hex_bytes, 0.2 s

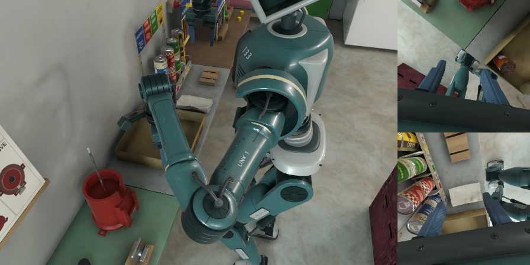R -6 643 1127, -1 100 0, 96 1 -28, 65. L -109 647 575, -1 100 0, -17 0 99, 61. Base. Camera 1692, -2 71 70, 100 3 0

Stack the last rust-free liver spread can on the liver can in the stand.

8028197FB80080080068B800800800800800800715800800800
